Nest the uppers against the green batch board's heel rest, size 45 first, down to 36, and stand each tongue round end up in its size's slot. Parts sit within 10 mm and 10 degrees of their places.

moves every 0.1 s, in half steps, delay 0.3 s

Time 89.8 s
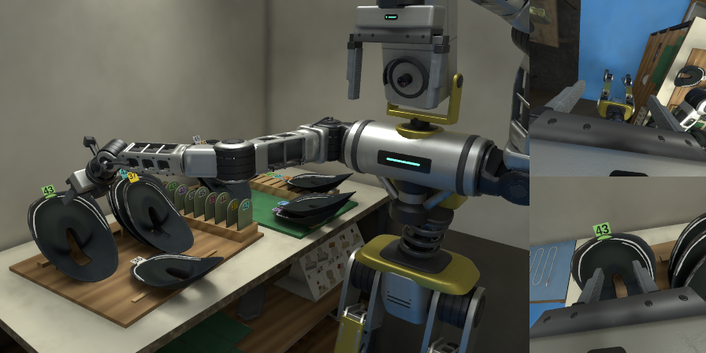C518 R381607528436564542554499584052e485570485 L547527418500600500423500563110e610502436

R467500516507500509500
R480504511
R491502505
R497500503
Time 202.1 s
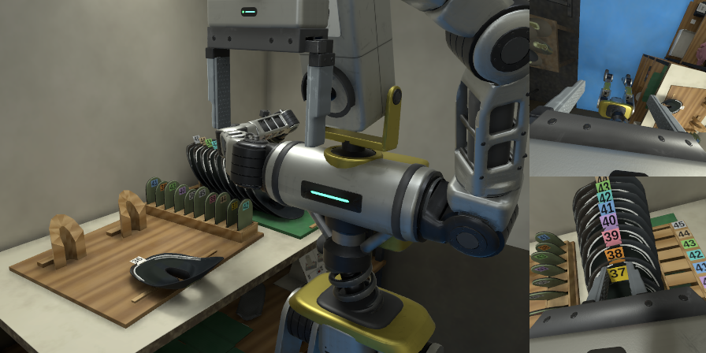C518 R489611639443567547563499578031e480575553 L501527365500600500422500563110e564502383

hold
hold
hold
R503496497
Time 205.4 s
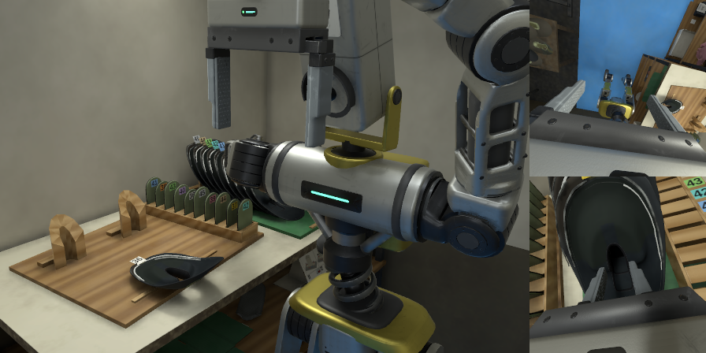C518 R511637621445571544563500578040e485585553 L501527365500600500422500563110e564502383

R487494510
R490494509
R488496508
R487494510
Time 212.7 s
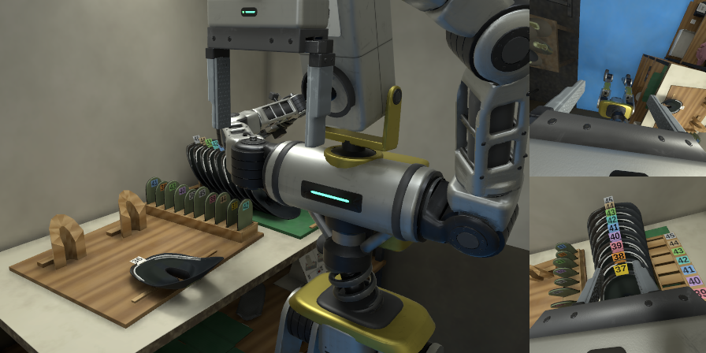C518 R494594635439561550563500578052e480568554 L501527365500600500422500563110e564502383

R442532418488498482500
R439532415486496481500
R437532414485496480500
R438534412485498480500
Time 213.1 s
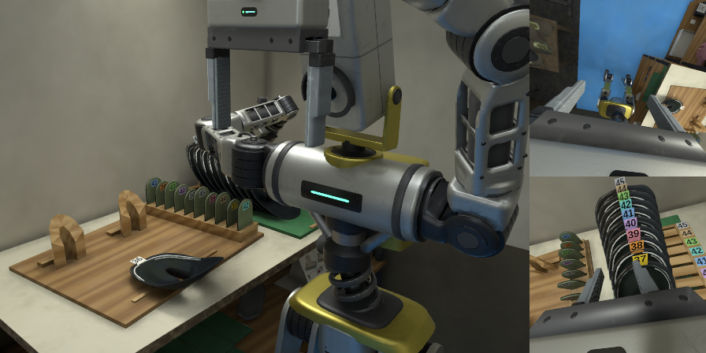C518 R485598623444569546562499578052e465569548 L501527365500600500422500563110e564502383

R438534412485498480500
R438534412484496482500
R440534413485496480500
R440532413485498480500
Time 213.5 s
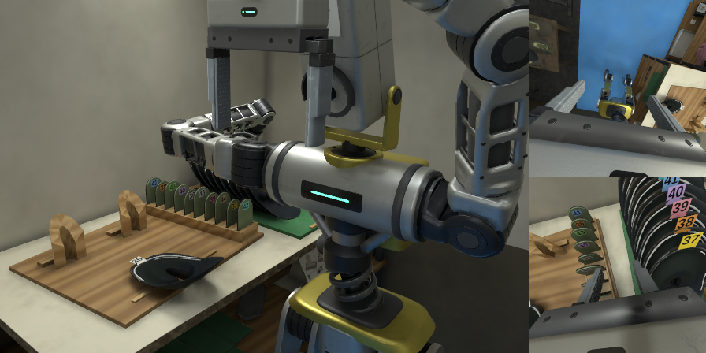C518 R474604607452579538561498579052e445569535 L501527365500600500422500563110e564502383

R439532410486498481500
R441532411486496481500
R440532413485496480500
R439530415484498482500e473504401
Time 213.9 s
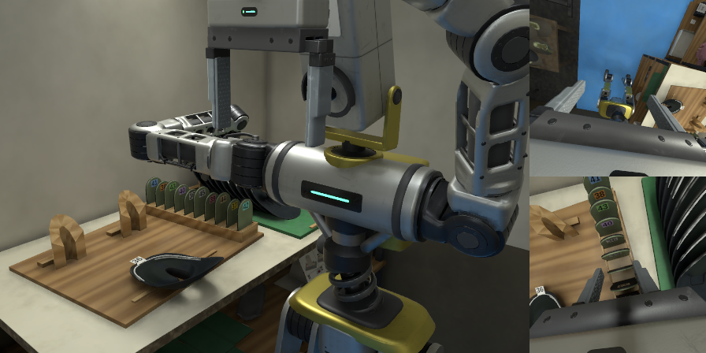C518 R461612588463588529559498580052e431566517 L501527365500600500422500563110e564502383

R440530413486498483500
R440530413486498481500
R440530413486498481500
R440530413486498481500
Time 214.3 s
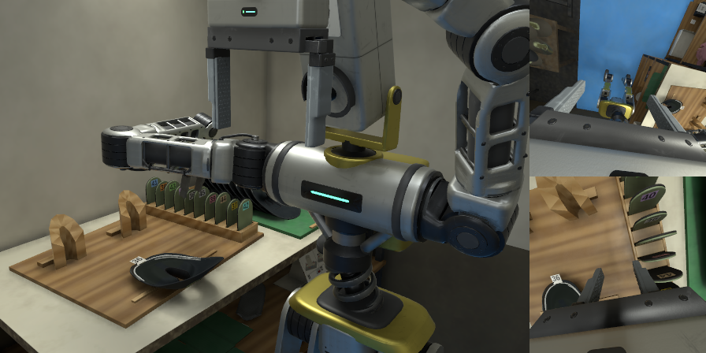C518 R448619569476595519558499582052e423565495 L501527365500600500422500563110e564502383

R440530413486496483500
R439530415486496483500
R443532416486498483500e512514438
R447534420487498484500
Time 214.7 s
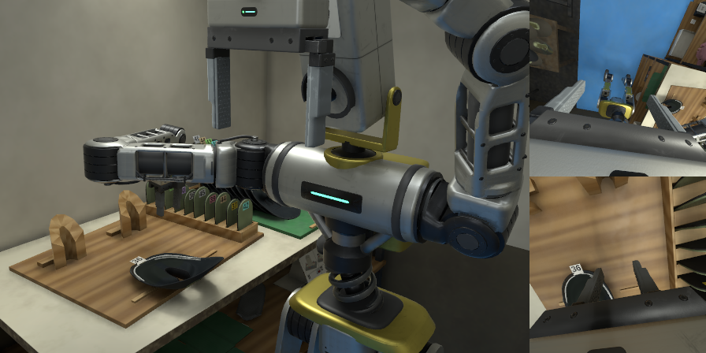C518 R433626548491599508556499583052e422566474 L501527365500600500422500563110e564502383

R461538439490498487500
R474538460492498492500
R487532479495500496500
R494522489
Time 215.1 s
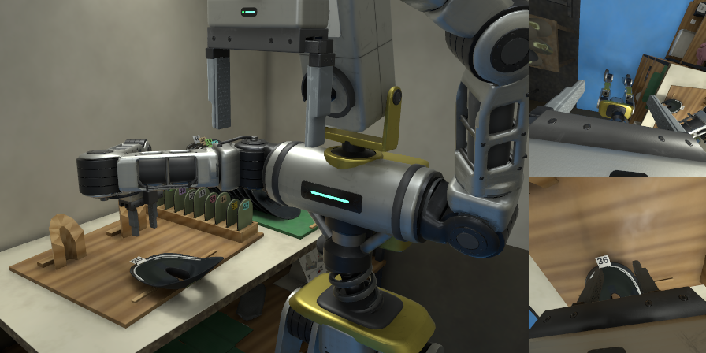C518 R421633530504600498554500584052e424569460 L501527365500600500422500563110e564502383

R498510495
hold
R500500500
hold
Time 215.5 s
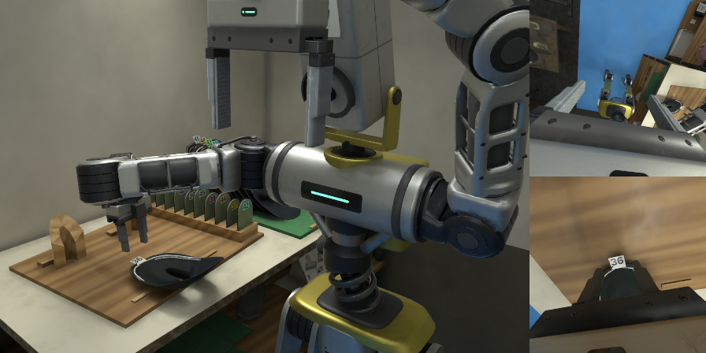C518 R418640524508600495554500584052e425571457 L501527365500600500422500563110e564502383

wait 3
R500520500502500501500
R502538501
R503542499
R503538499
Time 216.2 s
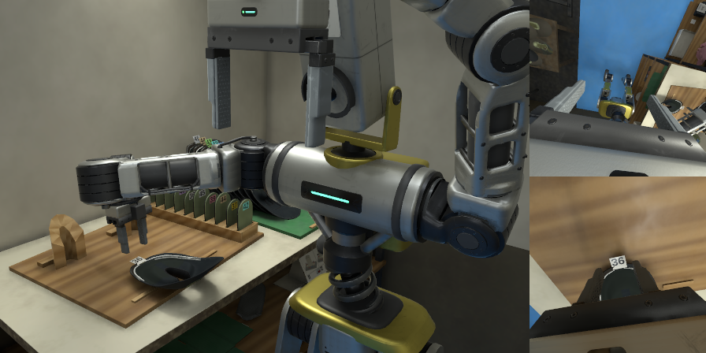C518 R417640524508600495554500584052e425571457 L501527365500600500422500563110e564502383

R501528498
R500518500
R500510500
hold
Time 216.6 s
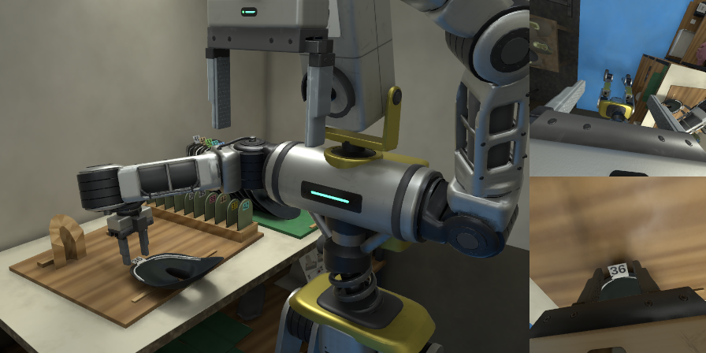C518 R418649523508600495554500584052e425574457 L501527365500600500422500563110e564502383

hold
R500498500500500500460
R500500500500500500460
R500500500500500500468
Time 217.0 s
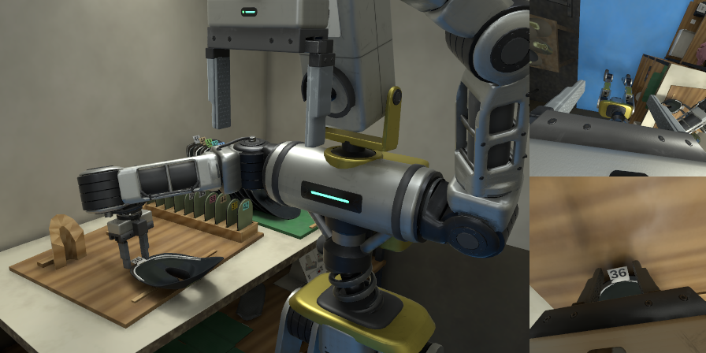C518 R418651523507600495554500584052e425575458 L501527365500600500422500563110e564502383

hold
R503496499
R511478496
R521458492501500503500
R532438501503500503500
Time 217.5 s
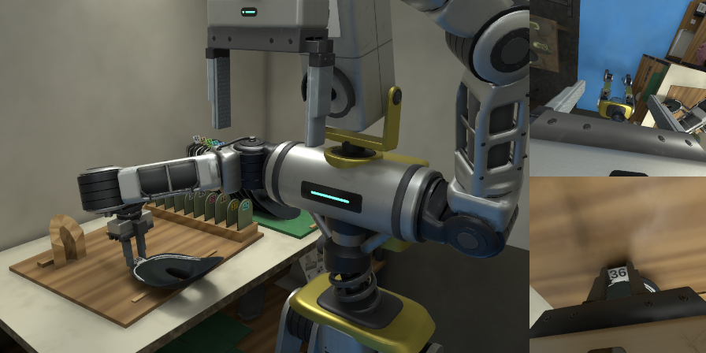C518 R418651523507600495554500584031e425575458 L501527365500600500422500563110e564502383

R541426516504500506500
R548430540505500509500
R553438563509502510500
R554444576510502513500
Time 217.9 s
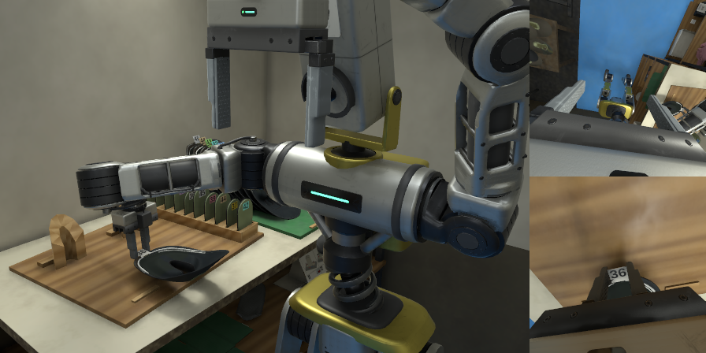C518 R422643523505600497554500584031e426571455 L501527365500600500422500563110e564502383

R553444578511502516500
R553444578511502516500e486492577
R552444577511502514500
R553446578511504514500
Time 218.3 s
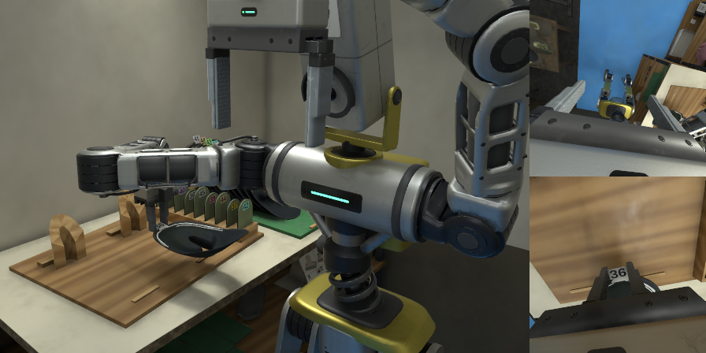C518 R433628535497600503555500584031e424566462 L501527365500600500422500563110e564502383

R553446578511504514500
R553446578511502516500
R553448578511502516500
R556454581513502516500
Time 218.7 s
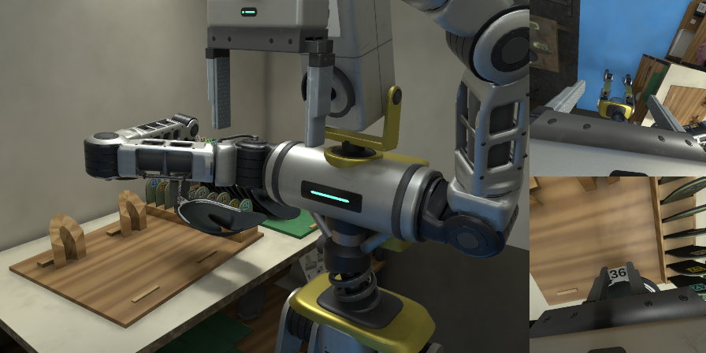C518 R444616551486598511556499583031e421564480 L501527365500600500422500563110e564502383

R557460584513502516500
R558464586513502516500
R559466585513502516500
R559468585513504516500
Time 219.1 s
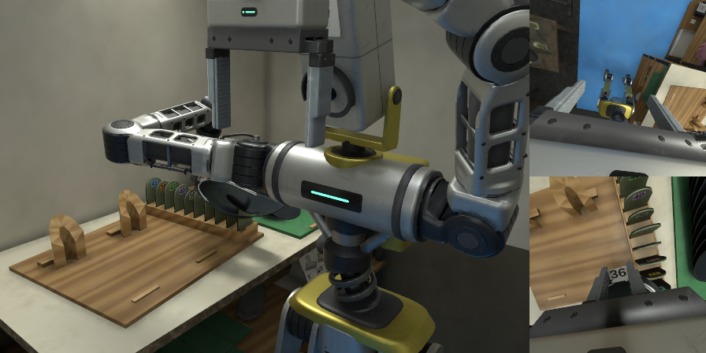C518 R454606566476595518558499582031e425562503 L501527365500600500422500563110e564502383

R559466585514504517500
R560466587514502517500
R560468587513502516500
R560474587513504516500
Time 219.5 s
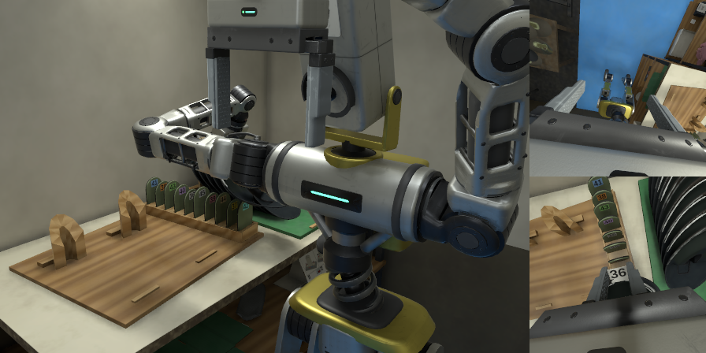C518 R469598587464589528559499581031e436566525 L501527365500600500422500563110e564502383

R560482587514504517500
R560504587514504517500e582500547
R557524584514504519500e577490538
R550540581513504516500e572492529
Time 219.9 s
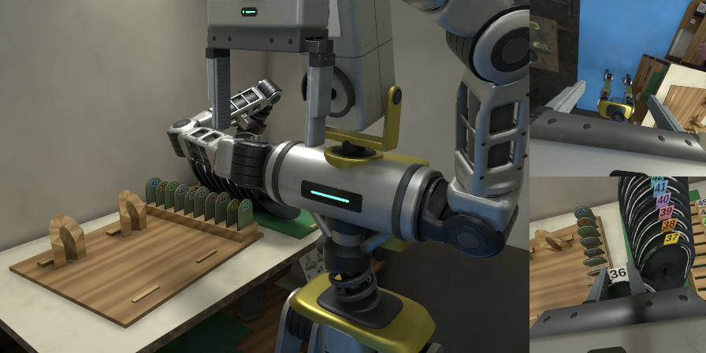C518 R480592603455582535560499580031e454570543 L501527365500600500422500563110e564502383

R540548574511504514500
R521550557509502508500
R506548537505502504500
R495536522
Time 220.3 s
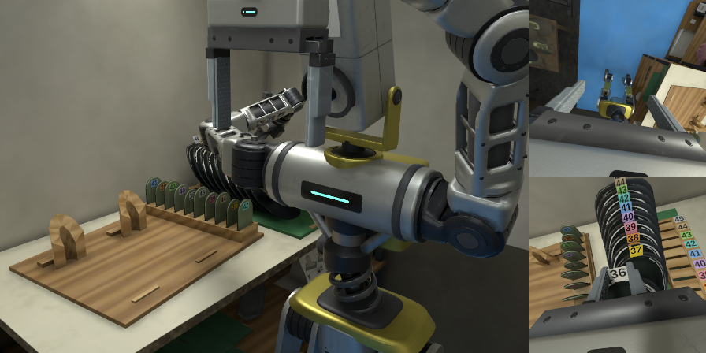C518 R494595624445571543562500579031e472570551 L501527365500600500422500563110e564502383

R493524512502502501500
hold
hold
R500500500
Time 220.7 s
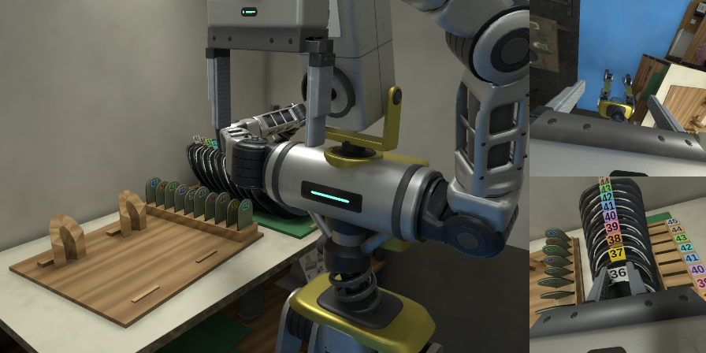C518 R497605633442567547563500578031e480573553 L501527365500600500422500563110e564502383

hold
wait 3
R494510504499500502500
R490518509501500503500
R490518509
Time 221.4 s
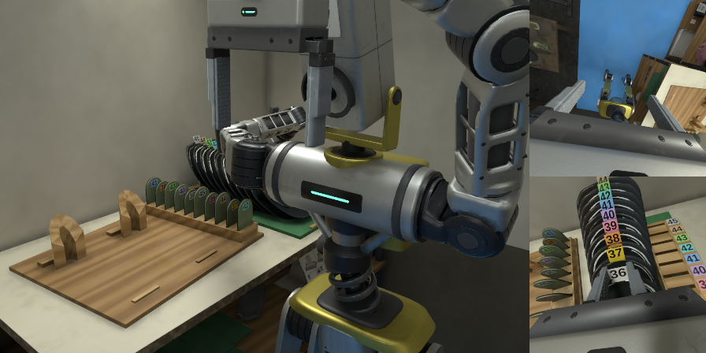C518 R496606633442566548563500578031e480573553 L501527365500600500422500563110e564502383

R493512506
hold
R500502500500500500521
hold
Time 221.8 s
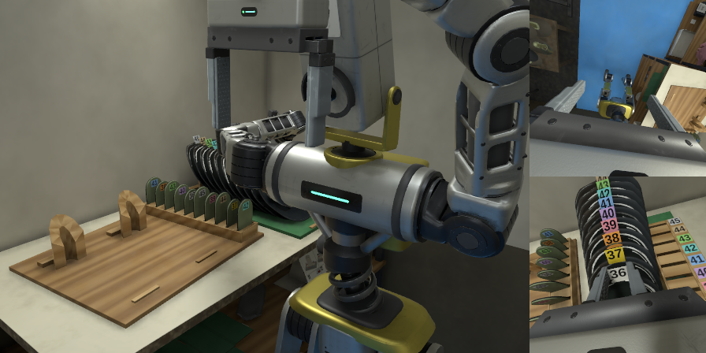C518 R494609635441565548563500578031e480574553 L501527365500600500422500563110e564502383

hold
hold
R503496499
R513482490
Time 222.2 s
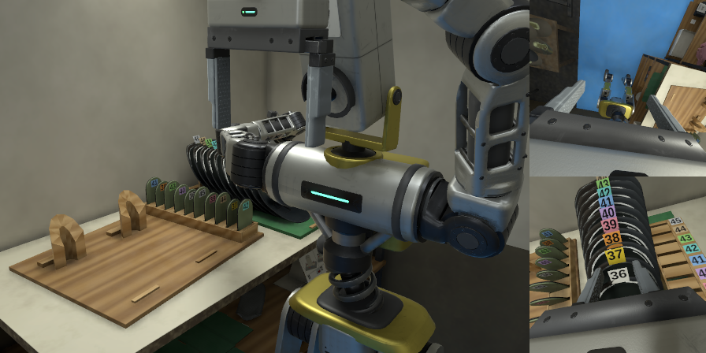C518 R494610635441565548563500578052e480574553 L501527365500600500422500563110e564502383

R523468482
R525458478
R521456481
R516464487e504478502
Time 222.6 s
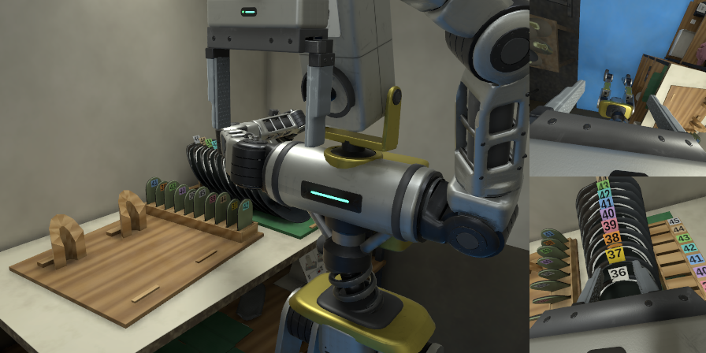C518 R496607634441565548563500578052e480574553 L501527365500600500422500563110e564502383

R509478493e503480503
R503490497
hold
hold
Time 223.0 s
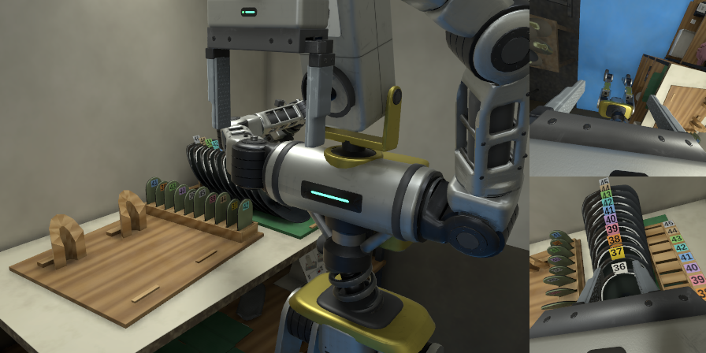C518 R500599630441565548563500578052e481570554 L501527365500600500422500563110e564502383

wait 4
R509518493500500500488
R521536483498500499500
R531554474
R537566470497500497500
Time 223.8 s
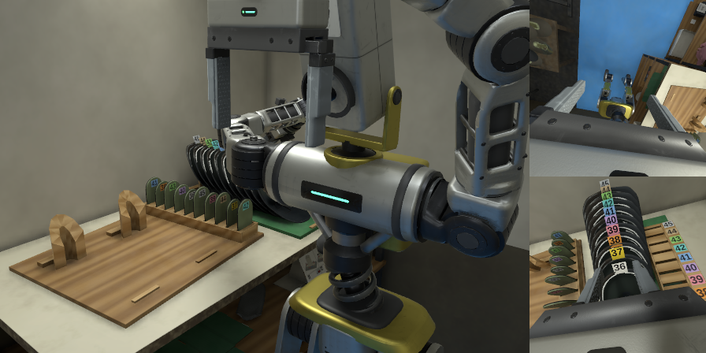C518 R500598630441565548563500578052e481569554 L501527365500600500422500563110e564502383

R541576466498500495500
R545580463496500494500
R545582463
R540580469497500497500
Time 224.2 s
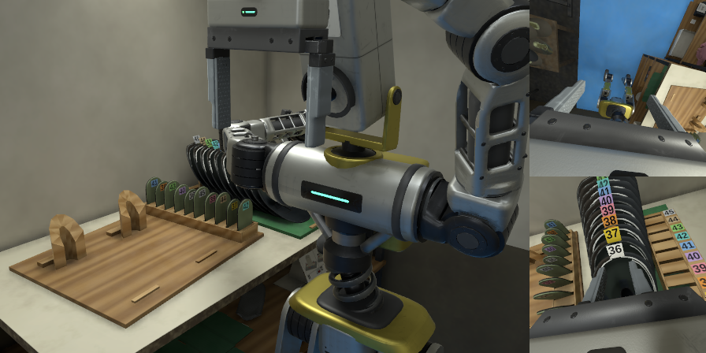C518 R506609625442566547563500578040e482573554 L501527365500600500422500563110e564502383

R524576480497500497500
R507566494497500497500
R497548503
R491530507
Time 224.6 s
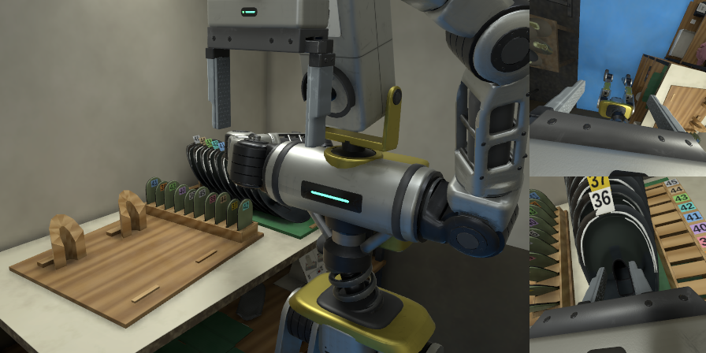C518 R516626618444569546563500578040e486580554 L501527365500600500422500563110e564502383

R490514509
R490502509
R490496509
R487494510
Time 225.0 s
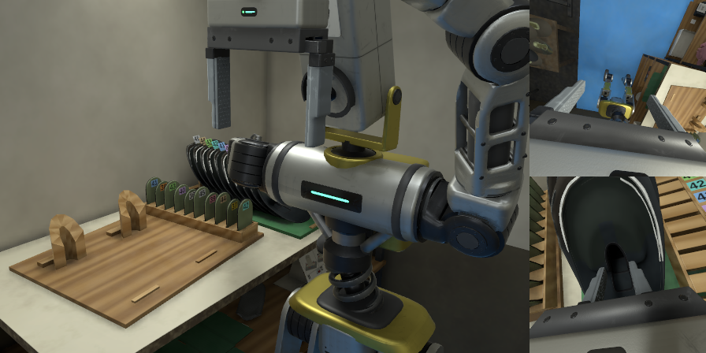C518 R516637617445570545563500578040e488584553 L501527365500600500422500563110e564502383

R485494509
R488496508
R488496508
R485494509
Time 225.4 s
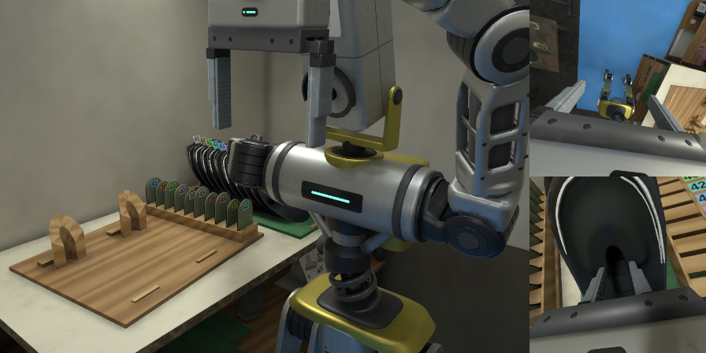C518 R514637619445570545563500577040e487584553 L501527365500600500422500563110e564502383

R488494508
R485494509
R488496508
R488494508
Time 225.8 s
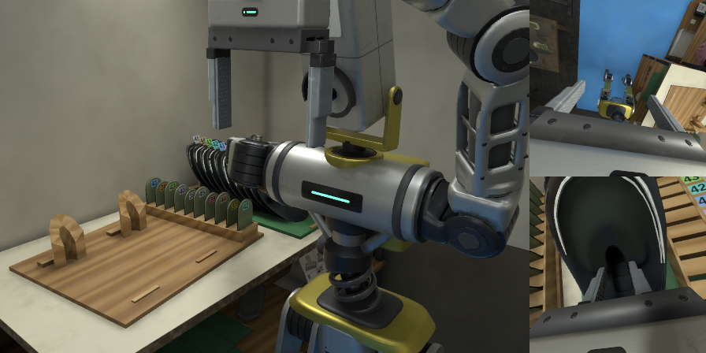C518 R514636619446571545563500577040e486583553 L501527365500600500422500563110e564502383

hold
R488498508
hold
hold
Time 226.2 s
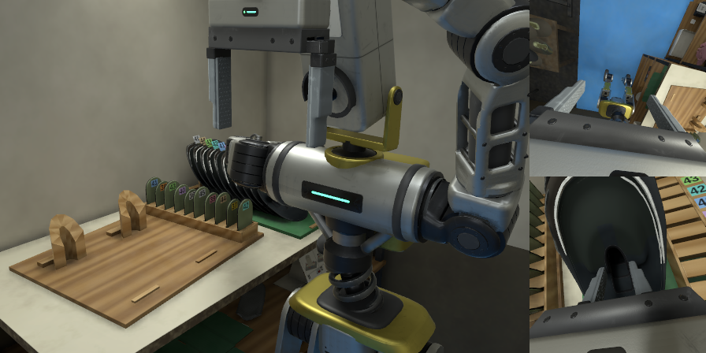C518 R513635620446571545563500577040e486583553 L501527365500600500422500563110e564502383

R489500506
R489502506
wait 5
R491500505
R494500504
hold
R495500502500500500500
hold
R497500501
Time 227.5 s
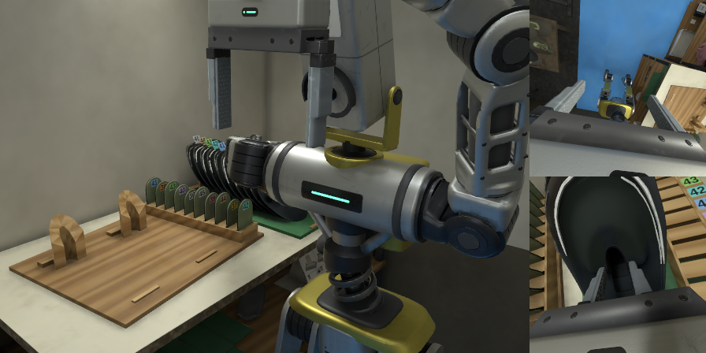C518 R513635620445571545563500577040e486583553 L501527365500600500422500563110e564502383

hold
hold
hold
R500500500
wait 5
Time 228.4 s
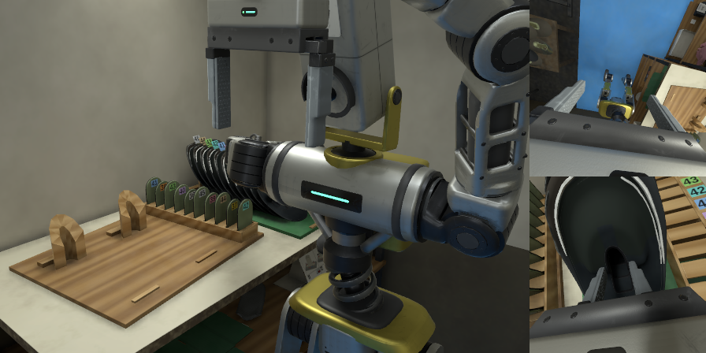C518 R513635620446571545563500577040e486583553 L501527365500600500422500563110e564502383

R501498498
hold
hold
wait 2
R502500501
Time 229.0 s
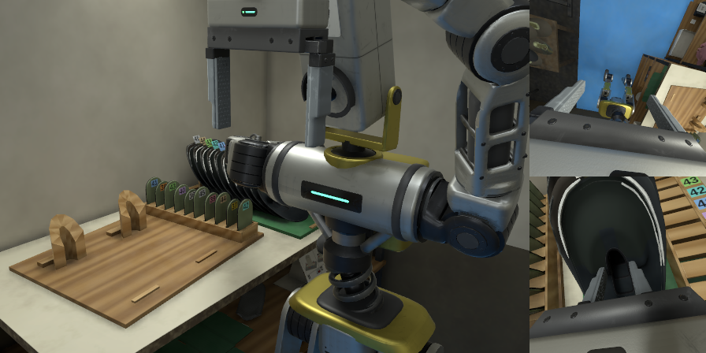C518 R513635620446571545563500577040e486583553 L501527365500600500422500563110e564502383

hold
R503498499
hold
hold
R501500498
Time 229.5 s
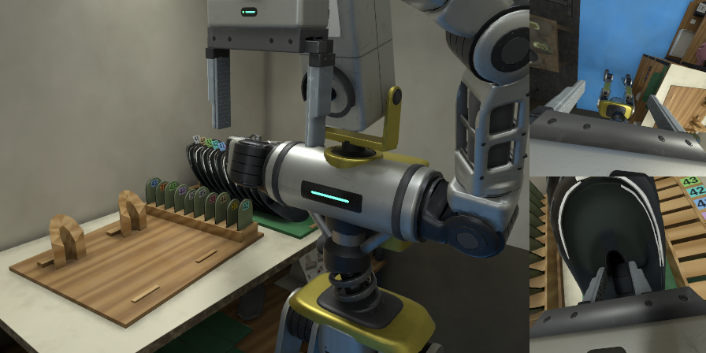C518 R513635620445571545563500577040e486583553 L501527365500600500422500563110e564502383

R502498496
R504494495
R516480489
R522460484
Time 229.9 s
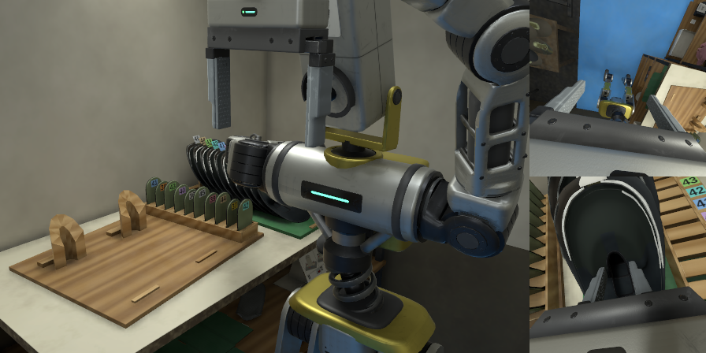C518 R514635619446571545563500577040e486582553 L501527365500600500422500563110e564502383

R514434489501500503500
R497416501504500506500
R473410521506500507500e486456503
R454412537506498507500e478452499
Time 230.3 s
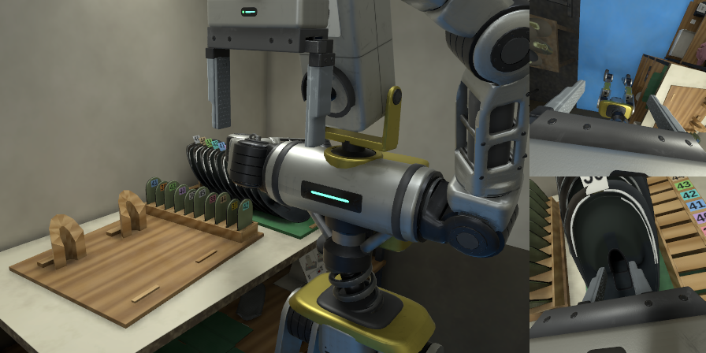C518 R517628617446571545564500577040e486581554 L501527365500600500422500563110e564502383

R443414545506498507500
R446418544506500507512
R454432537506500507500
R466448527504500506500
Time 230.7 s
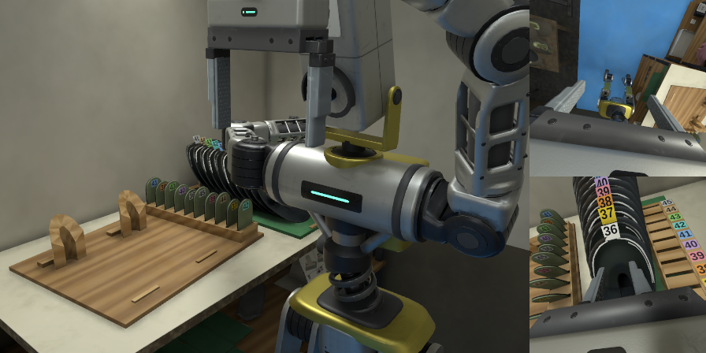C518 R510609622442566547563500578040e484572554 L501527365500600500422500563110e564502383

R477466518
R486480511501500503500
R494490504
hold
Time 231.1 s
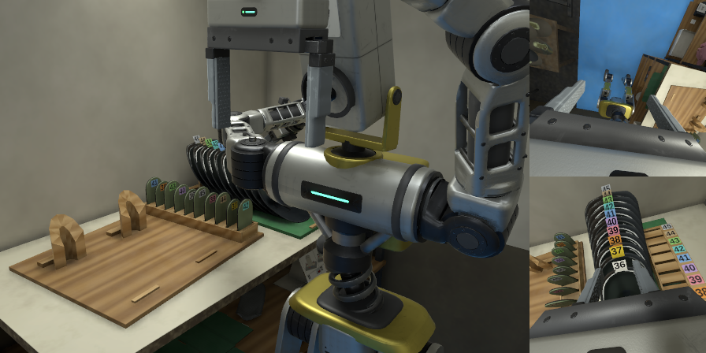C518 R501596629439562549563500578052e481567554 L501527365500600500422500563110e564502383

R500500500
hold
hold
hold
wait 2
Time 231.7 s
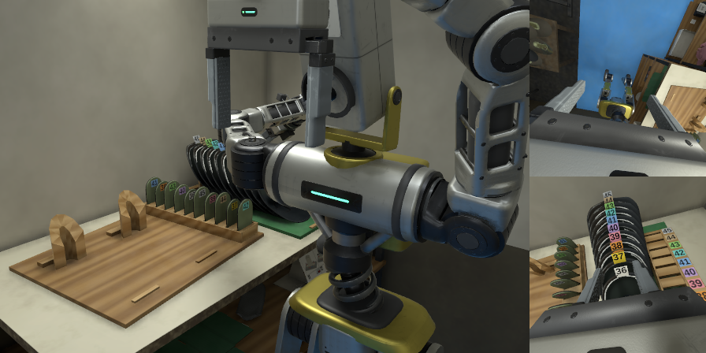C518 R500594630439562550563500578052e481566554 L501527365500600500422500563110e564502383

R517508486497500497500
R534520471495500491500
R547536462487500484500
R550552461481500479500
R551562459478500475500
R550564461477500473500
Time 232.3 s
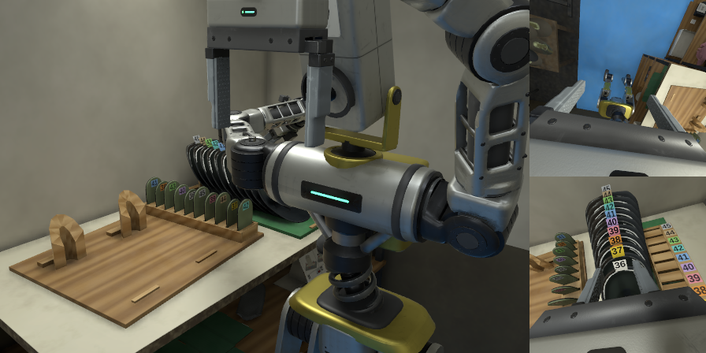C518 R504596627441564549563500577052e482566554 L501527365500600500422500563110e564502383

R550564461478500471500
R551564459477500473478
R551564459477500473500
R550562461475500472500
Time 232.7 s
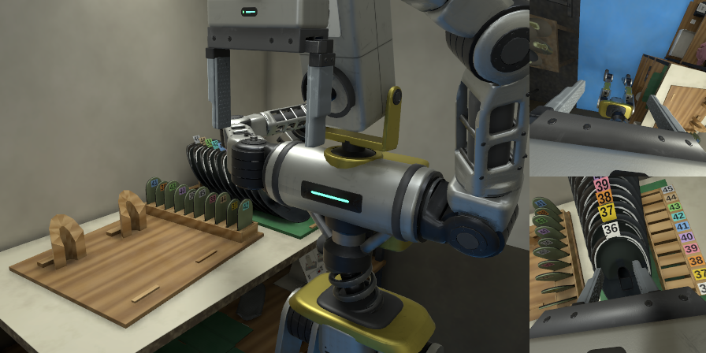C518 R514608619454580538563500577052e483570554 L501527365500600500422500563110e564502383

R550562461476500470500
R550562461478500471500
R551562459477500473500
R548562460477500473500
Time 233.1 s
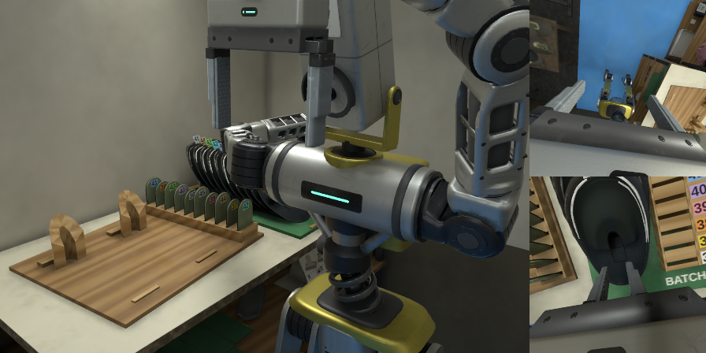C518 R524620611469592525563500577030e483575554 L501527365500600500422500563110e564502383

R541572466481500474500
R530580476485500480500
R516572487490500487500
R503556497496500494500
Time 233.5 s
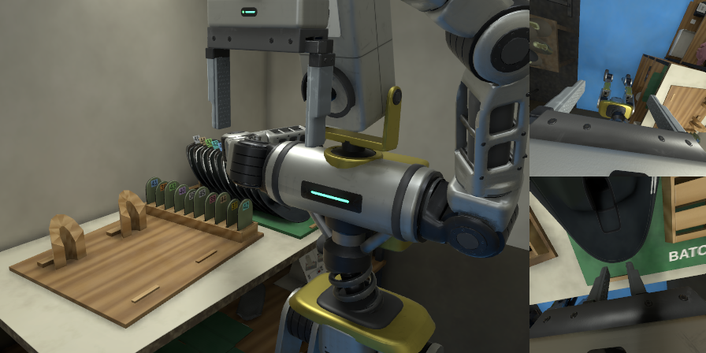C518 R535634602489599508563500577030e484580553 L501527365500600500422500563110e564502383

R497538503
R497524503
R499510502500500500500
R500504500
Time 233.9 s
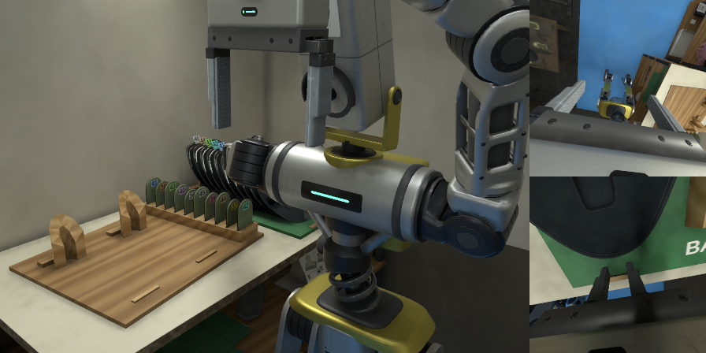C518 R540649598502600498563500578030e485587552 L501527365500600500422500563110e564502383

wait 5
R497502501
R494500504
R491500507
R491500507
